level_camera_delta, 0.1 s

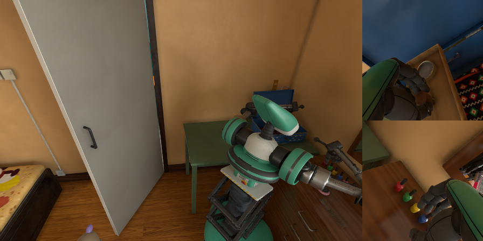R 962 915 881, 6 100 3, 87 -6 49, 35, tips 15 21 124, 21 71 125, 4 72 125, -13 72 121, -28 74 110. L 843 891 1369, -3 100 6, 23 7 -97, 17, tips 15 -31 124, 21 -61 125, 3 -65 125, -12 -58 122, -28 -60 109. Base. Camera 1080, -1 54 84, 100 3 0

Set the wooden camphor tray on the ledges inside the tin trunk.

R500500500500500500501t500500500m500499500r500500500 L518502505500501499485t501483494i499510497m501508497l500499500 B500500500
